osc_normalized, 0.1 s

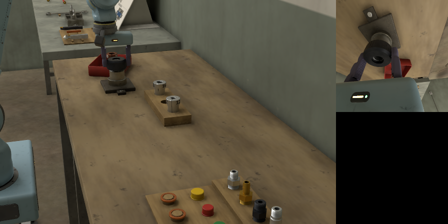R 421 208 80, -1 -1 -100, -99 11 1, 57. Camera 202 -1179 489, 26 89 -38, 96 -28 -1

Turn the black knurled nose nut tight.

[0.013, 0.032, 0.000, 0.004, 0.000, -0.292, -0.33]
